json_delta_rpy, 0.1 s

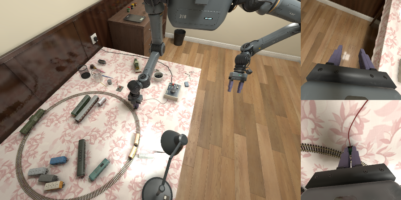R 346 -311 25, 0 0 -100, 18 98 0, 11. L 202 361 173, 64 -1 -77, 0 -100 0, 52. Base. Camera 922 -115 871, -61 -9 -79, -17 99 1

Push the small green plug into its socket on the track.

{"right": {"grip": 0.36}}
